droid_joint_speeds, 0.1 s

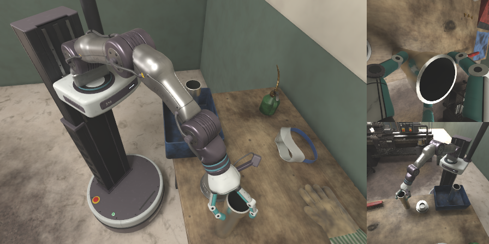R joints 9 60 60 23 59, 675 -101 205, 60 -10 -80, 26 -91 31, 67, tips 0 -41 123, 34 20 123, -35 20 123. Torso joints 799. Camera 658 -337 724, -35 56 -75, 83 56 3

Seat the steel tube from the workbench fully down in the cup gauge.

[0.00, 0.00, 0.00, 0.00, 0.00, 0.56, 0.000, 0.051, -0.010, -0.078, -0.045, -0.021, 0.087, -0.050, -0.021, 0.000]
